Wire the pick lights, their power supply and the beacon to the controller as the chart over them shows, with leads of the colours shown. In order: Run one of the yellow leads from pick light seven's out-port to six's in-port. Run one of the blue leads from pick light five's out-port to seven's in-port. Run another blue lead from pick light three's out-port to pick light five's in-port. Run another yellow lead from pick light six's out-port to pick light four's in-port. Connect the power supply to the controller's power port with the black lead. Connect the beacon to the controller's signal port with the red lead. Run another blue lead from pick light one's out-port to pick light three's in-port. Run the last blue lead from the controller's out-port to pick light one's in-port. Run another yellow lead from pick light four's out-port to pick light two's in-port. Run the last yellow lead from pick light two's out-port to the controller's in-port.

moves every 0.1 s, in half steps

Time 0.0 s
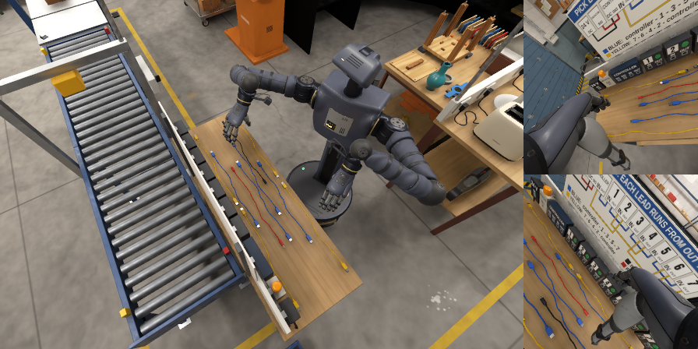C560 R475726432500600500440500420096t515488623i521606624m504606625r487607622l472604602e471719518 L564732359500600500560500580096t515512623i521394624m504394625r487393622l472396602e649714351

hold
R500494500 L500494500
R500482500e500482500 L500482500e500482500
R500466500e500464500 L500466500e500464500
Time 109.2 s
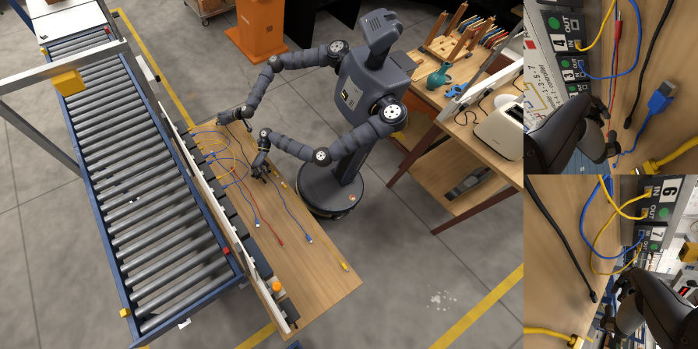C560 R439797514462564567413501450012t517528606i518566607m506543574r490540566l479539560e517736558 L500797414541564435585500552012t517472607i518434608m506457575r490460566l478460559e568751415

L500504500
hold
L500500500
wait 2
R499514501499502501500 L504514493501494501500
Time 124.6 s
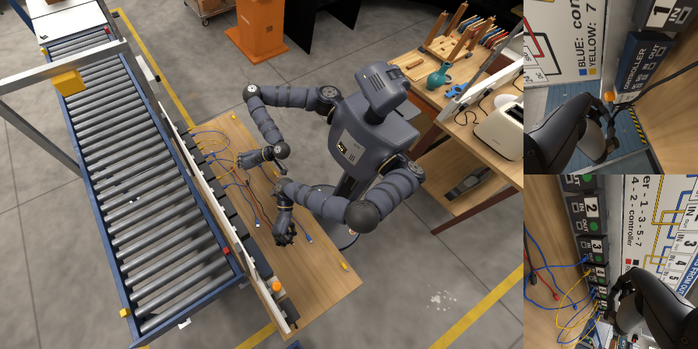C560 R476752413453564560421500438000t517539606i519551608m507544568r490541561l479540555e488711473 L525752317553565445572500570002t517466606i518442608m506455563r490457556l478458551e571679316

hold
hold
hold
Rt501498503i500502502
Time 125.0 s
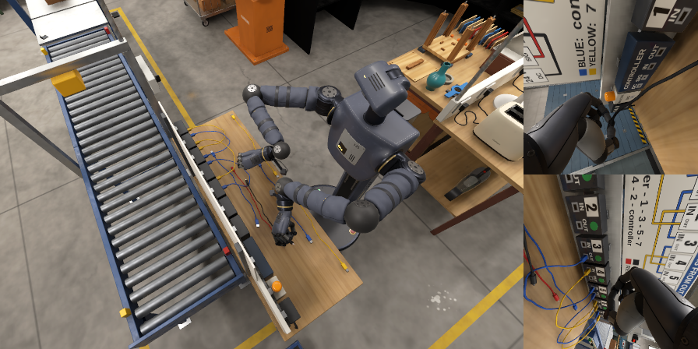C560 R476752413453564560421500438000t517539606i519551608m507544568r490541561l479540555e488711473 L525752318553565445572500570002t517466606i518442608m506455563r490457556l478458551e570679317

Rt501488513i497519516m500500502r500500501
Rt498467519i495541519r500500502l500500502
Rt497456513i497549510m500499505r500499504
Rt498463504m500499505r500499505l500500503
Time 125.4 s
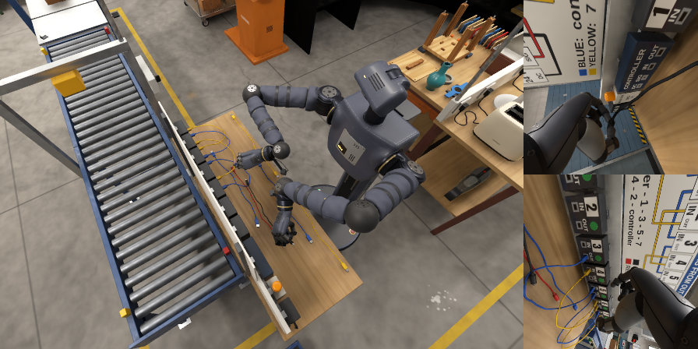C560 R476752413453565560421500438054t516502625i515597626m507543572r491540564l479540556e488711473 L525752318553565445572500570002t517466606i518442608m506455563r490457556l478458551e570679317

Ri501515497r500499503
Rt499492498l500500502
Rt499497499
R500500500500498500500t500506501i500497501l500499501
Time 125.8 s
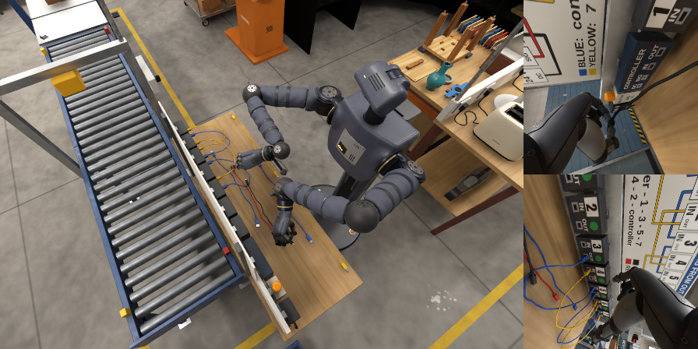C560 R476752413452565560422500438071t515488623i516604624m507543574r491540566l478540559e488711473 L525752318553565445572500570002t517466606i518442608m506455563r490457556l478458551e570679317

R501502501503488494500t500515501i500490501
R503502503506476489500t500515501i500488501
R503506503506468486500t500512500i500488500
R503510503506466486500t500512500i500489500 L501498501
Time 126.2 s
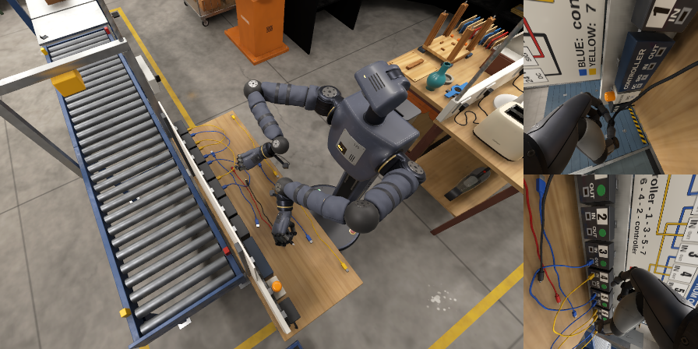C560 R476753413447566553435508425046t515506624i516590625m507543574r491540566l478539559e490710479 L525752318553565445572500570002t517466606i518442608m506455563r490457556l478458551e570679317

R501512504506466486500t500513500i500488500 Lt501494498
R500514503506466486500t500513500i500488500
R501518501506468486500t500510500i500489500
R501520501506468486500t500509500i500488500
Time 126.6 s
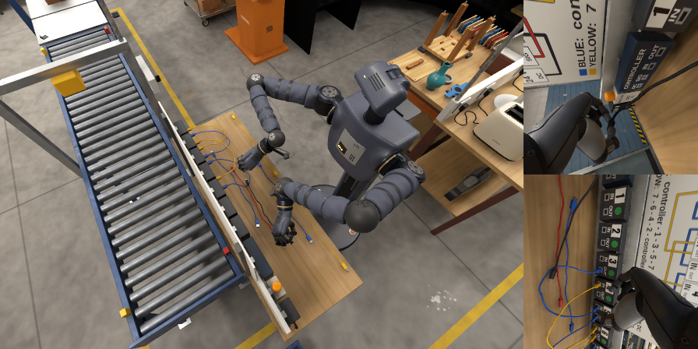C560 R476757413442569543457518412024t515520625i516575626m507543574r491540566l478539559e492710490 L525752318553565445572500570002t518465606i518442608m506455563r490457556l478458551e571679317

R501522504506466486500t500498500i500498500e517498544
R501524504506466486500t500506498i500492498m500500499r500501499e517496544
R500526503505468485500t500504500i500496500m499500500r500501500
R500528503505468485500t500504500
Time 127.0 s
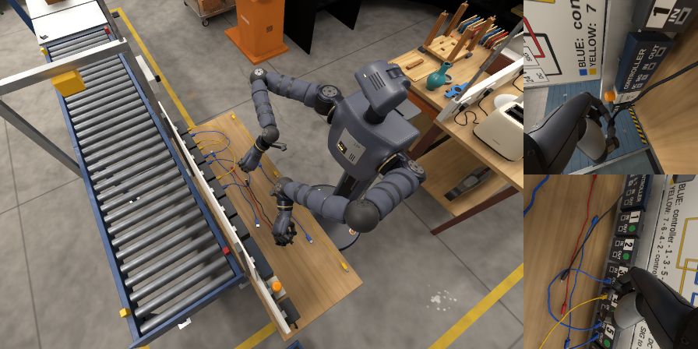C560 R476763413441574531482526405015t515525624i516568625m506543574r491540565l478539559e496710498 L525752318553565445572500570002t518465606i518442608m506455563r490457556l478458551e570679317

R500528503506466486500t500499500i500501500
R500528503507466485500t501508498i501491498m500500499r499500499l501500499
R498528504507468485500t499501500i499500500m500501500r500500501l501500500
R500528503506468486500t500504499i500496499m500500499r500499500
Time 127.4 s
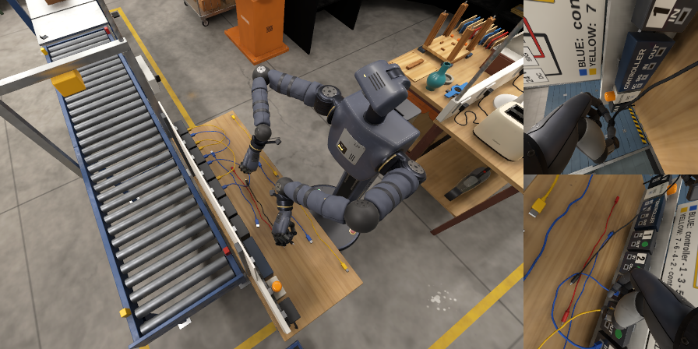C560 R476769413442579521509532406010t515529624i516565625m506543574r490540566l479539559e499711504 L525752318553565445572500570002t518465606i518442608m506455563r490457556l478458551e570679317

R500528503506466486500t499497501i499504501m500500501r500500501l500500501
R498528504506466486500t500498501
R498528504506468486500
R500528503506468486500
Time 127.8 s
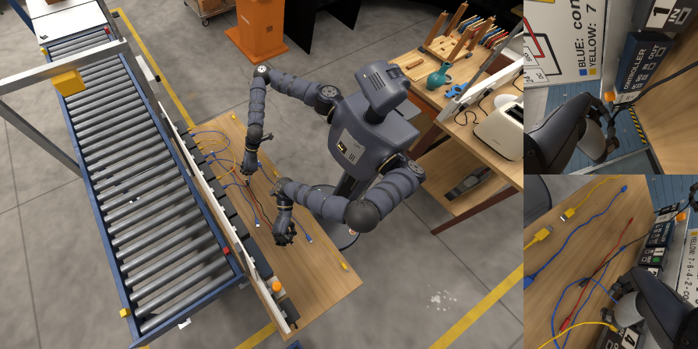C560 R476775414447584511536534413014t515526624i515567625m506543574r490540566l479539560e500711505 L525752318553565445572500570002t518465606i518442608m506455563r490457556l478458551e570679317

R499526501506466486500
R499526501506466486500
R499524501506468486500
R499524501507468487500e489500483
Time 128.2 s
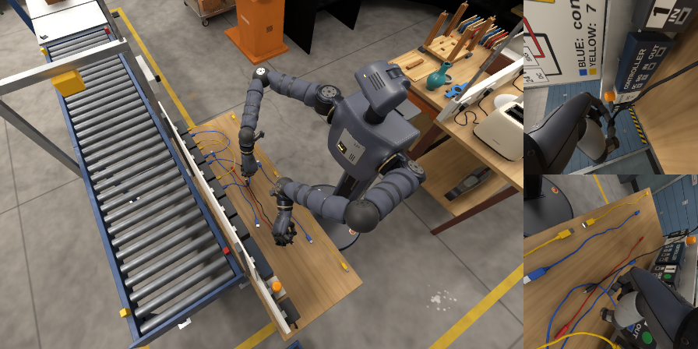C560 R476781414454589503559532426014t515526624i515567625m506543574r490540566l479539560e499712504 L525752318553565445572500570002t518465606i518442608m506455563r490457556l478458551e570679316

R499522501507466487500
R499520501507466485500
R497520503507466485500
R496518501506466486500
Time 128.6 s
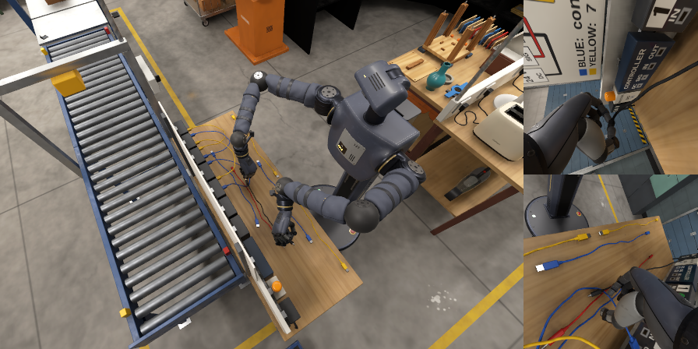C560 R476786414464593497579529446014t515526624i515567625m506543574r490540566l479539560e496714498 L525752318553565445572500570002t518465606i518442608m506455563r490457556l478458551e570679317

R499518501506468486500
R499516501507468487500
R497514500507466487500
R499514499506466486500
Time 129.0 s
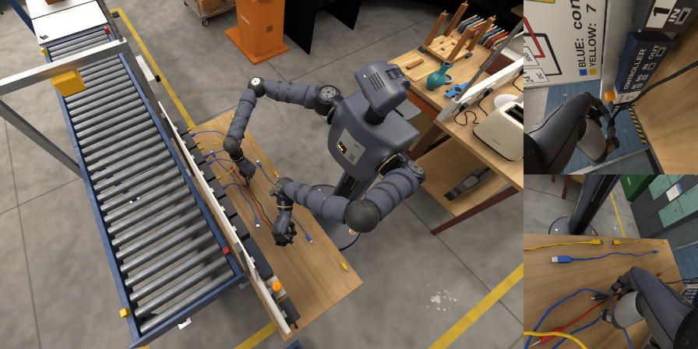C560 R476790414475597494593522469014t515526624i515567625m506543574r490540566l479539560e493716491 L525752318553565445572500570002t518465606i518442608m506455563r490457556l478458551e570679317

R499512499506468486500e485504459
R497512500509468486500
R496508501509468486500
R497508500507468487500
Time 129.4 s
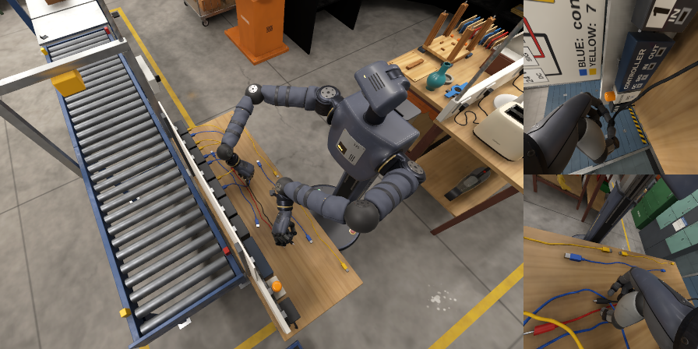C560 R476792414487599494599512493014t515526624i515567625m506543574r490540566l479539560e491718482 L525752318553565445572500570002t518465606i518442608m506455563r490457556l478458551e571679317

R499506499507466487500
R499506499506466486500
R497506500507470487500
R497506500506474489500
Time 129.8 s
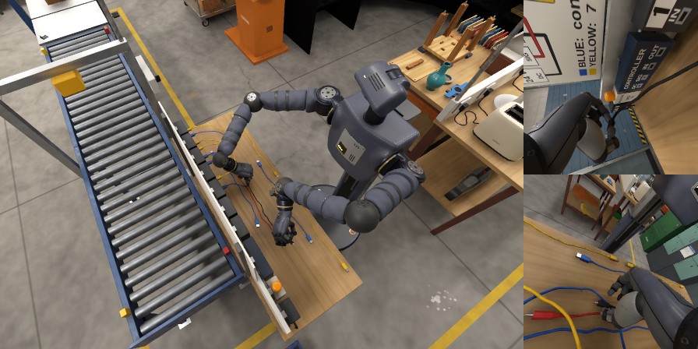C560 R476793414498600497598502518014t515526624i515567625m506543574r490540566l479539560e489720472 L525752318553565445572500570002t518465606i518442608m506455563r490457556l478458551e571679317

R500504500504484493500
hold
hold
hold
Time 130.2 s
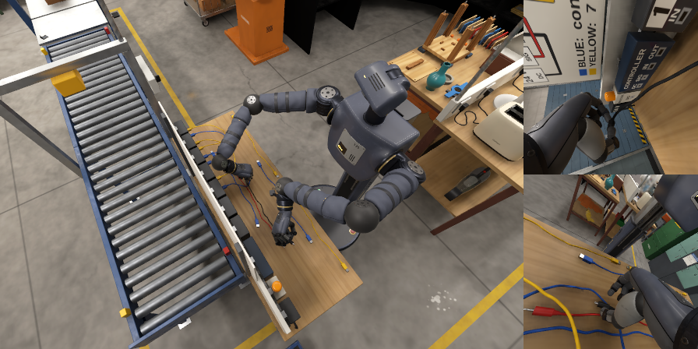C560 R476794414501600499597500522014t515526624i515567625m506543574r490540566l479539560e489721469 L525752318553565445572500570002t518465606i518442608m506455563r490457556l478458551e571679317

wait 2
R500500500
hold
R499500501
hold
R500500500500498500500
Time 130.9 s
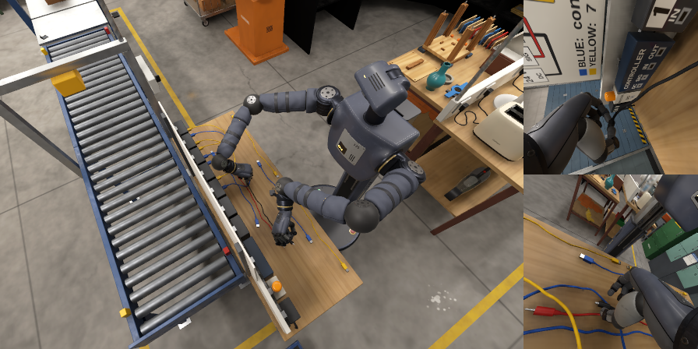C560 R475794414500600499598500522014t515526624i515567625m506543574r490540566l479539560e489721469 L525752318553565445572500570002t518465606i518442608m506455563r490457556l478458551e570679317

R501508499
R501524501e500504494
R501534501
R500534500
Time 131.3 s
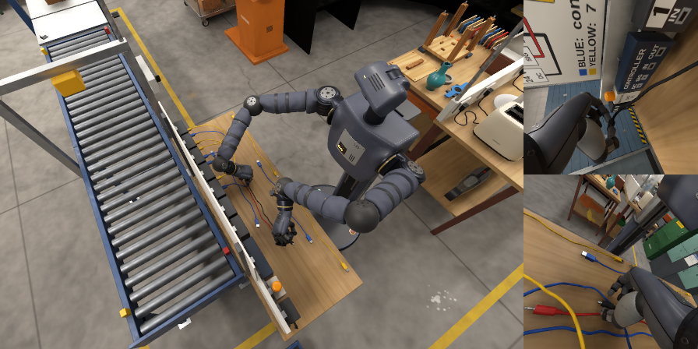C560 R476798414501600499597500523014t515526624i515567625m506543574r490540566l479539560e489723467 L525752318553565445572500570002t518465606i518442608m506455563r490457556l478458551e571679317

R501532501
R500526500
R500518500
hold
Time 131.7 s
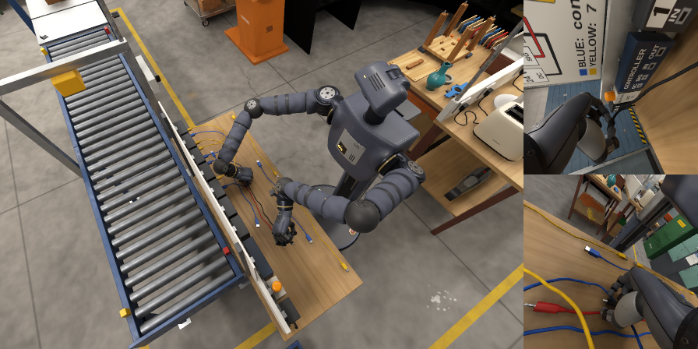C560 R475803415500600499597500523013t515527624i515567626m506543574r490540566l479539560e489725466 L525752318553565445572500570002t518465606i518442608m506455563r490457556l478458551e571679316

Rt500505500i500495500
hold
Ri500495500
Ri500495499
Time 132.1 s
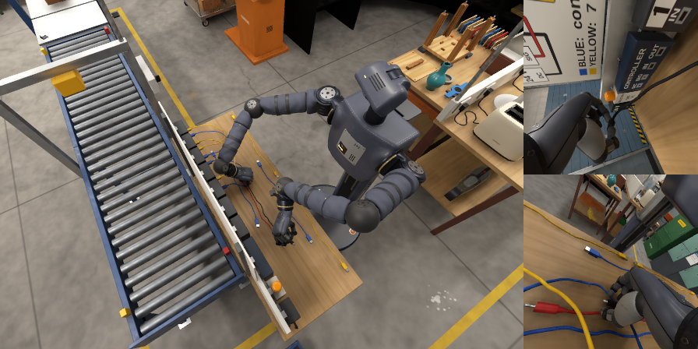C560 R475803415500600499597500523012t515527625i515567626m506543574r490540566l479539560e489725466 L526752318553565445572500570002t518465606i518442608m506455563r490457556l478458551e571679317

Rt500510497i501490497m500500498r500500498l500500499
Rt500506498i500493498m500500499r500500499
Rt500512497i501490497m500500498r500500498l500500498
Rt501516496i502489497m500500497r500500497l501500497
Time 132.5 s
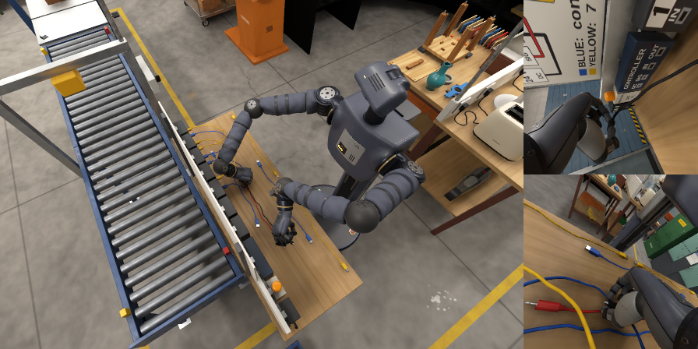C560 R475803414500600498597501523006t516530624i516559624m506543573r490540565l479539559e489725466 L525752318553565445572500570002t518465606i518442608m506455563r490457556l478458551e571679316

Rt501516496i502489497
Rm500500497r500500497l501501498
Rt500493502i499506504m500500504r500500503l500500503
Rt500498501i499506502m500500504
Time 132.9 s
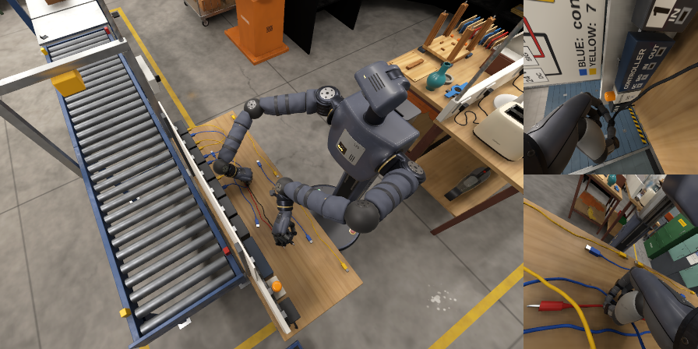C560 R475803414500600498597501523000t516538622i517550623m506543570r490540562l479540556e489725466 L525752318553565445572500570002t518465606i518442608m506455563r490457556l478458551e571679317

Rt500502500i499502501m500501501r500500501l500500501
Rt500505499i500496498m500500497r500501498l500500498
Rt499498502i499503502m500500501r500500501l500500501
Rt500496502i500501502
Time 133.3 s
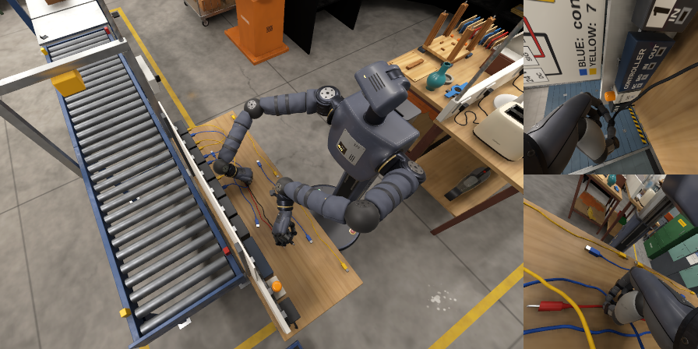C560 R475803414500600498597501523000t515538623i517553624m506543572r490541564l479539558e489725466 L525752318553565445572500570002t518465606i518442608m506455563r490457556l478458551e571679317

hold
Ri500495500
Rt499496501i500495500
R497502500500500500500i501495499
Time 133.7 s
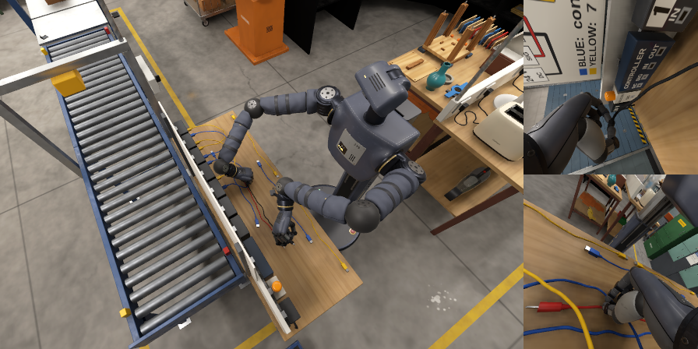C560 R476803414500600498597500523000t516537624i517552626m506543574r490540566l479539560e489725466 L526752318553565445572500570002t518465606i518442608m506455563r490457556l478458551e571679317

Rt499500500i500498499
Rt500506499i501493498m500500499r500500499l500500499
R500502500m500500497r500500497l500500498
Rl500500497
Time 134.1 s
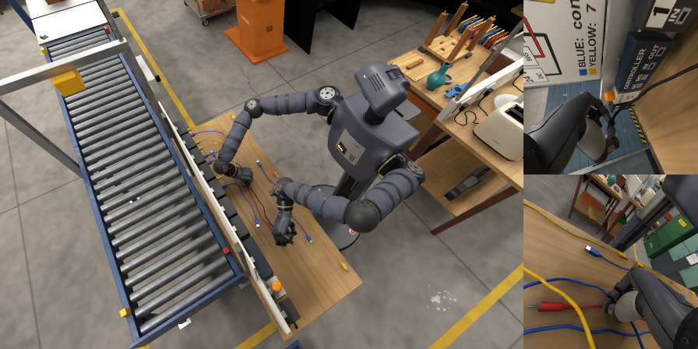C560 R475803414500600498597501523000t515538624i517548624m506543573r490540565l478539559e489725467 L525752318553565445572500570002t518465606i518442608m506455563r490457556l478458551e571679317

Rt501506498i501494498m500500497r500500497
Rt501509498i502492497m500500497r500500497l501501498
Rt501511497i502490496m500500497l501501498
R501498499t501512496i502488495m500500497r500501498l500501498
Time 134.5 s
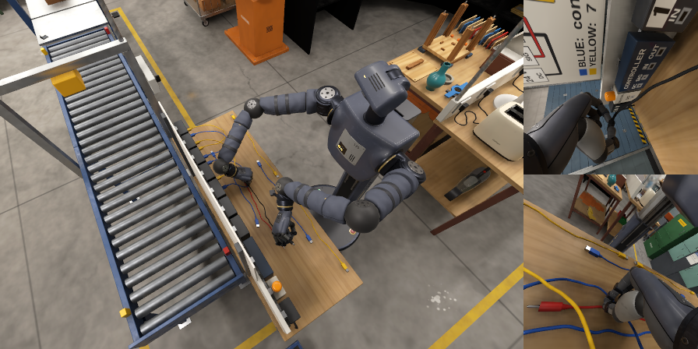C560 R475803414500600498597501523000t515538624i518548625m506543569r490540561l479540556e489725467 L525752318553565445572500570002t518465606i518442608m506455563r490457556l478458551e571679317

R503482500t501514495i501487494l500500498
R504462502t501515495i501486494m500501498r499501498
R507444504499504501500t501515495i499486493l500500499
R508438506498510504500t502515495 L504502502
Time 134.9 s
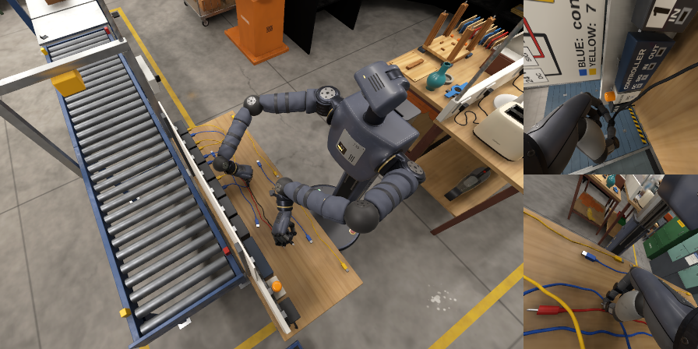C560 R476796415499600498598501522000t514539624i518548625m506544566r490541559l478540554e489722470 L525752317553565445572500570002t518465606i518442608m506455563r490457556l478458551e571679316

R507446504497522508500t502508497i500494497m500500502r500500501l500500501 L514510506
R508460503494530511500t502495500i498509501m500499505r500500502l501499504e507470554 L525522509
R508466500493534513500t501488500i497519501m500499508r500499506l500499504 L536534512
R508468500491534514500t501487501l500500503 L546542514500502500500
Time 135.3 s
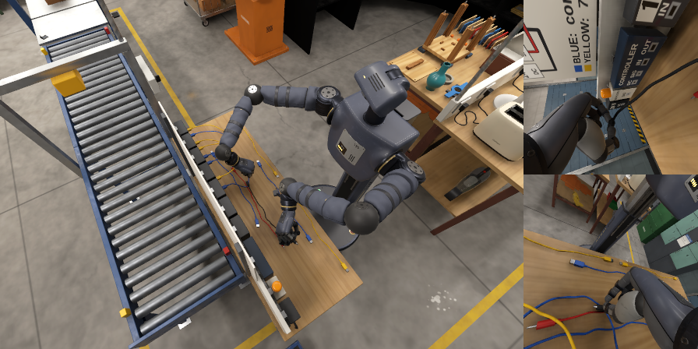C560 R477787415492600496600509505000t514538624i517552625m506544570r490541561l478540556e490716481 L529756319553565445572500570002t518465606i518442608m506455563r490457556l478458551e571681315

R508472500493534515500m500500502r500499504l500500502 L553548513
R508474500494534514500m500500501r500500502 L556548510
R511478497493534513500 L558548506
R511480497491534514500l501500501 L558548500503502500500e503520489
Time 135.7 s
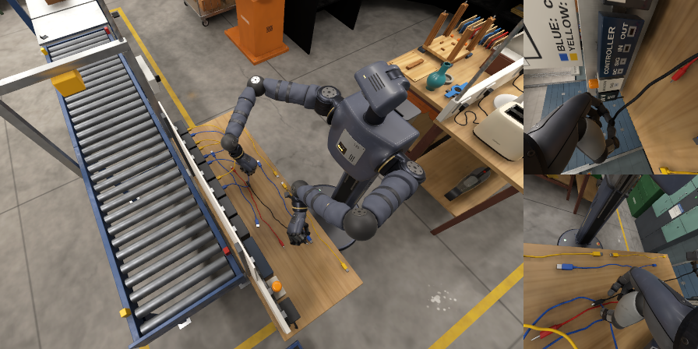C560 R479780415478597494595520475014t515526625i515567626m506543575r490540566l478540559e493713491 L542767322552565445572500569002t518465606i518442608m506455563r490457556l478458551e571686312

R513480496491534514500 L560548496
R514482495493534515500 L561544492
R514484492493534515500 L560542485500500500500
R513486490493534513500 L560540476500502500500
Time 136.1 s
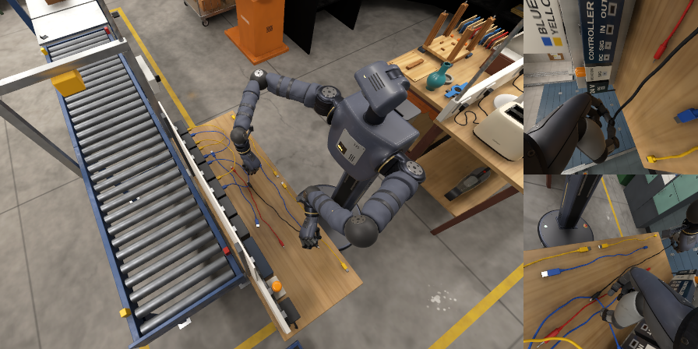C560 R481776414466594496582528451014t515526625i515567626m506543575r490540566l479540559e497711499 L555777320551565445573500568002t518465606i518442608m506455563r490457556l478458551e573691308

R514488489493536513500e512488522 L559538469
R516488488493536515500 L557534465
R517490486493534515500 L555528459501502501500
R519492485493534515500 L554524452
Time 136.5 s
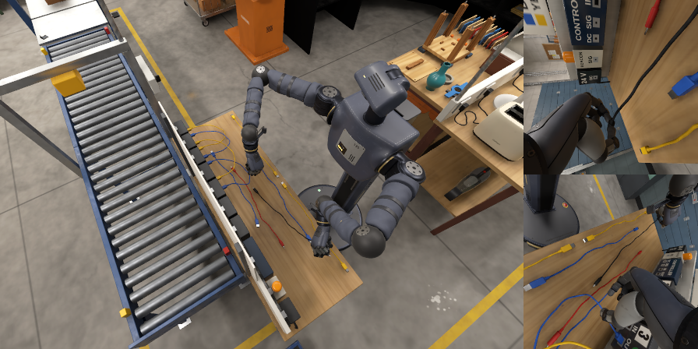C560 R484774412455589501563533430014t515526625i515567626m506543575r490540566l479540559e498709503 L568785312550566444574500567002t518465606i518442608m506455563r490457556l478458551e579695302

R519494482494534514500 L549518445500502500500e562510455
R517496481493534513500 L545512440500502500500e589524443
R519496479491534514500 L541508439500502500500e612534438
R522498476493534515500 L538502439e614528449
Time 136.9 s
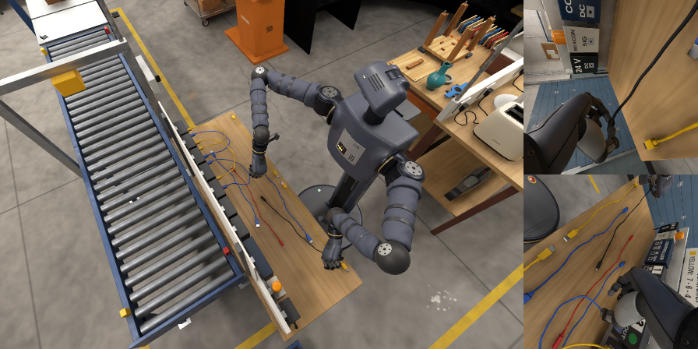C560 R487772408448585508543534416014t515526625i515567626m506543575r490540566l479540559e497709501 L576787301550566444575500566002t518465606i518442608m506455563r490457556l478458551e598700290

R523500475493536515500 L534498443500502500500t501493497i502508496e608516463
R520500475493536515500 L525496448501504501500t501491496i502509495e601510476
R520502472494534514500 L518494455t501490495i502510494e585508485
R522504471494534514500 L514492462t501489494i502511493e571506490
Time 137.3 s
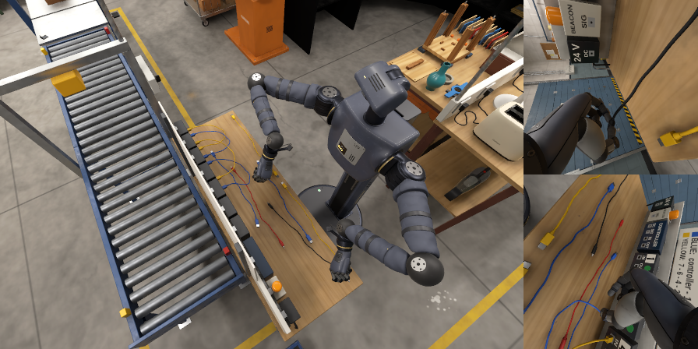C560 R492772402442579519512532406014t515526625i515567626m506543575r490540566l479540559e493711490 L583787288548567443576500565002t518465606i519442608m506455563r490457556l478458551e619702284

R523506469493536515500 L509492469499502501500t501490495i502510494e554506496
R523506467493536515500 L509494478t501494497i501506496e540504498
R525506465493534515500 L506496489
R524508464493534515500 Li500506497
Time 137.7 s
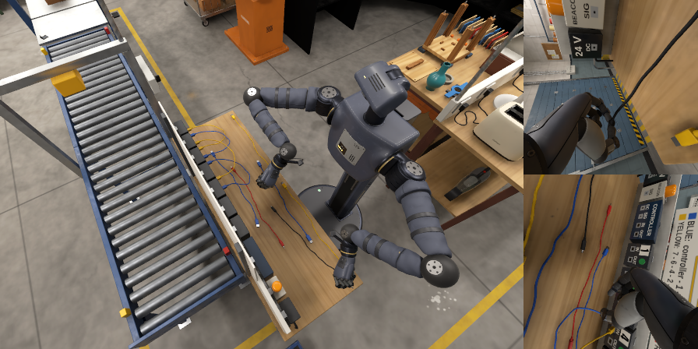C560 R497773396440574531484526405014t515526625i515567626m506543575r490540566l479540559e488716472 L585786283548567443577500564002t518465606i519442608m506455563r490457556l478458551e628703283

R525512462494534514500
R525512460494534514500
R527512458493534515500e514530396
R527514458493534515500e521512392
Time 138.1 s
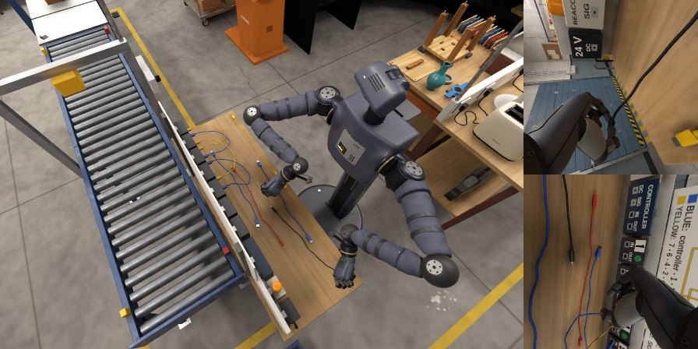C560 R502775387442570542457518411014t515526625i515567626m506543575r490540566l479540559e489723449 L585786283548567443577500564002t518465606i519442608m506455563r490457556l478458551e628703283

R528516457494534514500e525494390
R527516455494534514500e534488390 L500500500
R525518454494534514500e539474393
R524518455494532514500e548458394
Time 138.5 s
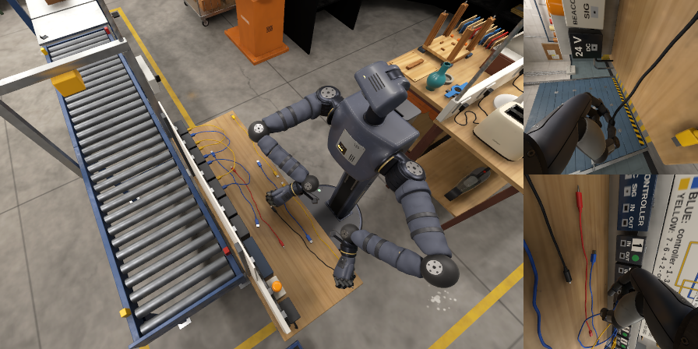C560 R508779378447566553434508425014t515526625i515567626m506543575r490540566l479540559e496720426 L585786283548567443577500564002t518465606i519442608m506455563r490457556l478458551e628703283

R521514461494526514500e547462411
R518512469493520510500e540480437
R510506485496512504500e522490468
Re507496490
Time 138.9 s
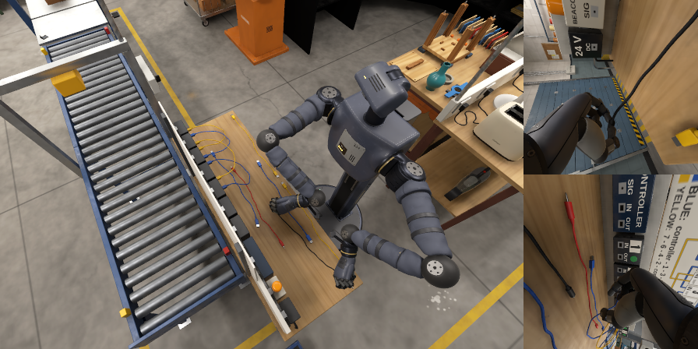C560 R512782372451564559423500436014t515526625i515567626m506543575r490540566l479540559e505715412 L585786283548567443577500564002t518465606i519442608m506455563r490457556l478458551e628703283

hold
hold
hold
hold
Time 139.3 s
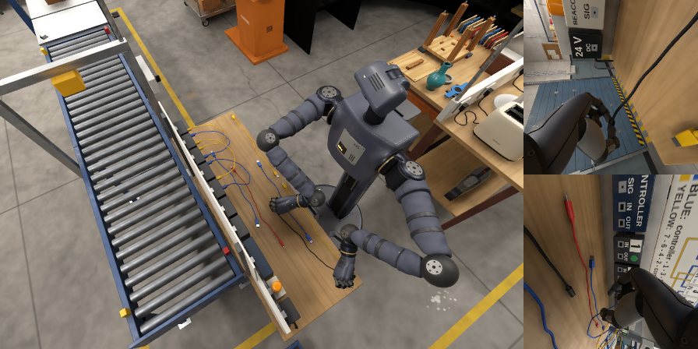C560 R512782372451565559423500436014t515526625i515567626m506543575r490540566l479540559e505715412 L585786283548567443577500564002t518465606i519442608m506455563r490457556l478458551e628703283

R500500500t500499500i500503500
Rt500490502i499513502
Rt500476501i499526501
Rt500468499i500530499
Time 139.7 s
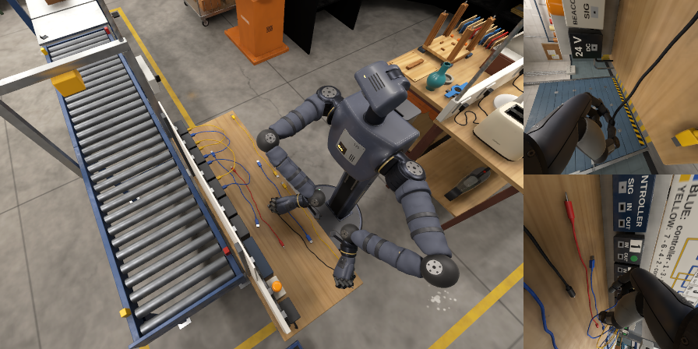C560 R512782372451565559423500436032t515516626i514581628m506543575r490540566l479540559e505715412 L585786283548567443577500564002t518465606i519442608m506455563r490457556l478458551e628703283

Rt500472497i501524496
hold
hold
hold
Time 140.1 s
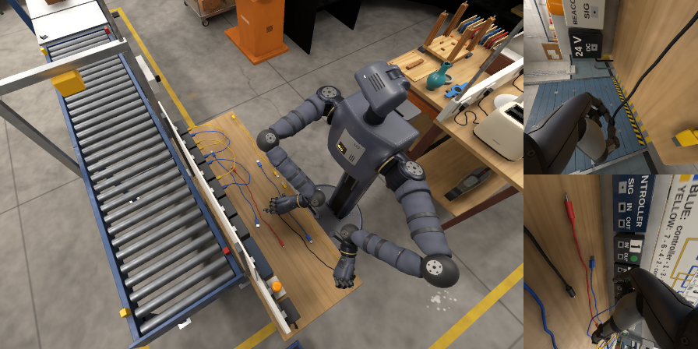C560 R512782372451565559423500436071t515488623i515605624m506543575r490540566l479540559e505715412 L585786283548567443577500564002t518465606i519442608m506455563r490457556l478458551e628703283

Ri500501500
R496500498t500511502i500488502
R487500493t500516501i500482499e496510507
R476500487t500514499i500485497
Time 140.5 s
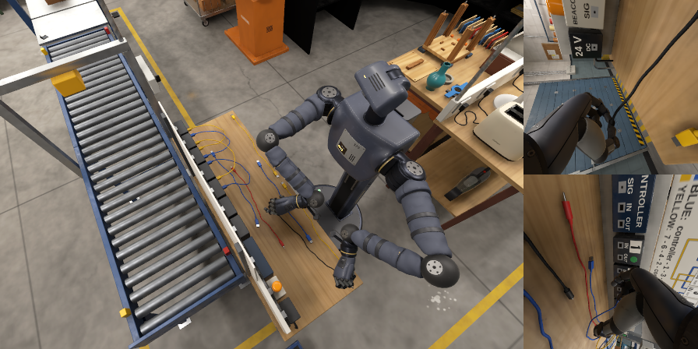C560 R510782371452565559423501436051t515501625i515590624m506543575r490540566l479540559e504715412 L585786283548567443577500564002t518465606i519442608m506455563r490457556l478458551e628703283

R469502482t500510494i500489488
R467506479t501510487i501489484
R475522482500502500500t501510484i501490487e501522501
R486536491t501510488i501490494e503540503
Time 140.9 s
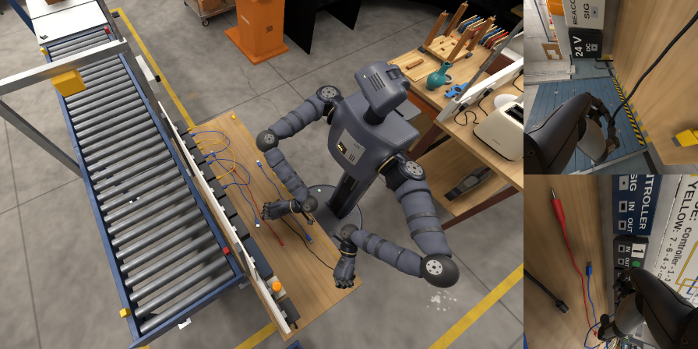C560 R505784367452564560422501437032t516513613i516577609m506543575r490540566l479540559e504718413 L585786283548567443577500564002t518465606i519442608m506455563r490457556l478458551e628703283

R500544500500502500500t501512494i501490499e504548504
R510542507t501510498i501495500e506552506
R518538510499502501500t501509499i501495500
R520532512499504501500t499499499i500498499m500500499e508540503
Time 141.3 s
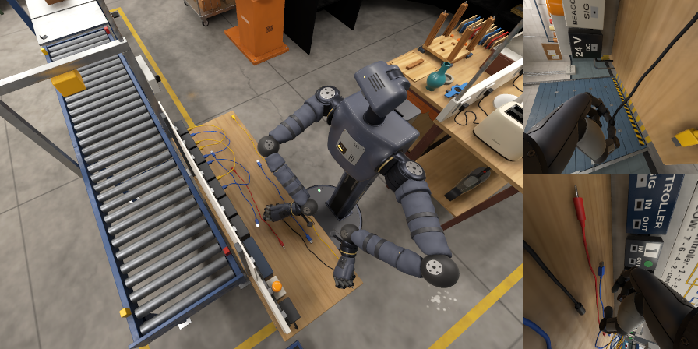C560 R507794369453564561421500439014t517526606i517568608m506543575r490540566l479540559e505728414 L585786283548567443577500564002t518465606i519442608m506455563r490457556l478458551e628703283

R517528509t499495500i500498500e508540506
R514520509t501500500i500499500e506524503
R517510512t501503500e504502496
R520504512t501504500e503490492
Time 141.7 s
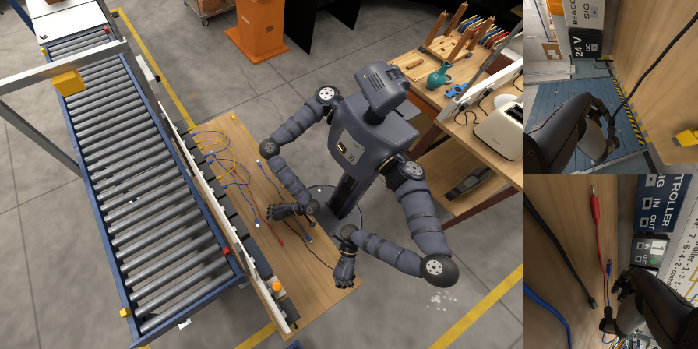C560 R510798371453564561421500439015t517525606i517566608m506543574r490540566l479540559e507733414 L585786283548567443577500564002t518465606i519442608m506455563r490457556l478458551e628703283

R518500510i500498499e503486489
R514500509t500505499i501493498m500500498r500500498l500500498e502490493
Rt499500500i500499500m500500501r501500500l500499500e502494496
Rt500501500i500502501m500500501r500500501
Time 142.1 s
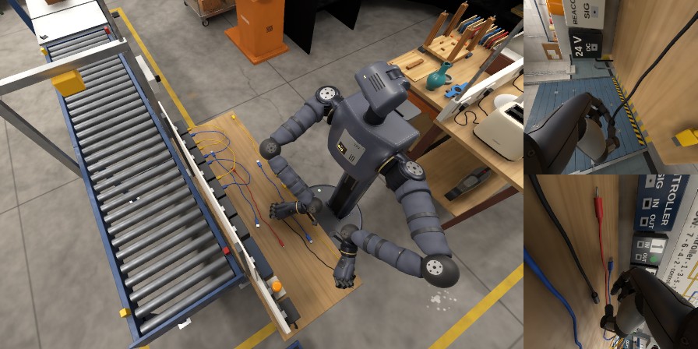C560 R512798372453564561421500439010t517528606i518563607m506543573r490540565l479539559e507731412 L585786283548567443577500564002t518465606i519442608m506455563r490457556l478458551e628703283

Rr500500501
Lt500494498
R499506501
R496520507500502500500e500524511
